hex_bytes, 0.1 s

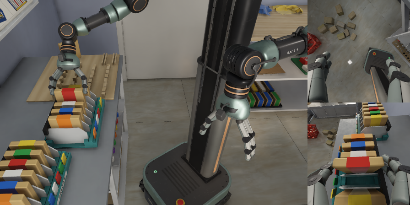R -340 576 754, 4 71 -71, -100 1 -5, 108, tips 0 -64 146, 12 61 147, -12 61 147. L 201 520 444, -4 98 -22, -73 12 68, 126, tips 0 75 145, 12 -74 147, -12 -74 147. Base. Camera 741, 0 65 76, 100 0 0

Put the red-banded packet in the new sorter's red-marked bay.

7B880284480080080042C800800800800800800800800800800800800800800800000800800800800800800800800800800800800
